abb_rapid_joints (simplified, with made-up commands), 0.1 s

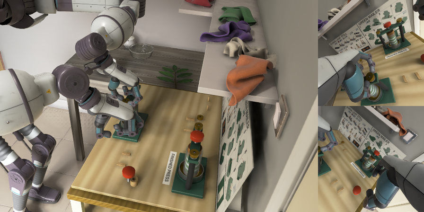R joints 104 70 -77 119 69 -60 32, 686 -276 231, 2 1 -100, 93 37 2, 29, tips 24 24 134, 25 92 135, 8 54 93. L joints 114 26 -95 122 51 -101 110, 624 -36 188, 2 2 -100, -96 -29 -2, 5, tips 9 -40 133, 41 -74 135, 9 -55 87. Torso joints 453. Base. Camera 936 -907 841, -16 80 -58, 97 24 6
T_ROB_R: MoveAbsJ [104.2,69.7,-77.1,118.9,68.6,-59.8,31.6], v10, fine, tool0;
T_ROB_R: g_MoveTo 28.6;
T_ROB_R: Set_thumb [24.5,24.1,133.8];
T_ROB_R: Set_index [24.8,92.1,134.8];
T_ROB_R: Set_middle [8.4,54.2,92.9];
T_ROB_L: MoveAbsJ [114.5,26.0,-95.0,121.7,50.8,-100.9,110.2], v10, fine, tool0;
T_ROB_L: g_MoveTo 4.9;
T_ROB_L: Set_thumb [8.8,-39.5,133.4];
T_ROB_L: Set_index [41.2,-74.2,134.8];
T_ROB_L: Set_middle [8.7,-55.3,87.0];
Set_torso [453.5];
Set_base [0.0,0.0,0.0];

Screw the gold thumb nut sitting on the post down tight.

T_ROB_R: Set_thumb [24.4,24.2,133.9];
T_ROB_R: Set_index [24.8,92.1,134.7];
T_ROB_R: Set_middle [8.4,54.2,93.0];
T_ROB_L: MoveAbsJ [114.5,26.0,-95.0,121.6,50.8,-100.9,110.1], v10, fine, tool0;
T_ROB_L: g_MoveTo 10.8;
T_ROB_L: Set_thumb [10.8,-35.5,133.4];
T_ROB_L: Set_index [38.6,-79.3,134.9];
T_ROB_L: Set_middle [8.8,-55.3,86.3];
Set_base [-0.1,0.1,0.0];
